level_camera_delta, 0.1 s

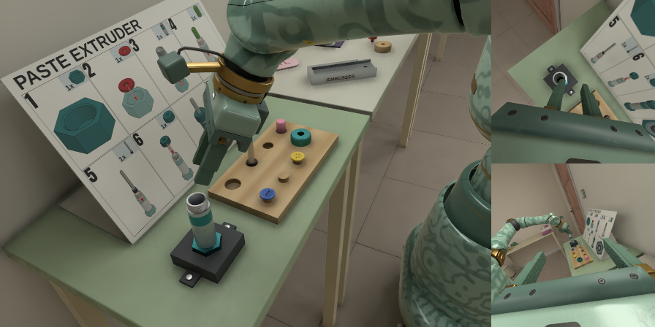R 249 150 925, -66 7 -75, -73 15 66, 110. L -89 331 406, -48 88 -7, -15 0 99, 30. Base. Camera 478, -6 63 77, 100 9 0

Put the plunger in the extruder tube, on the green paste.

R500500500 L516495547500509500500 B500500500
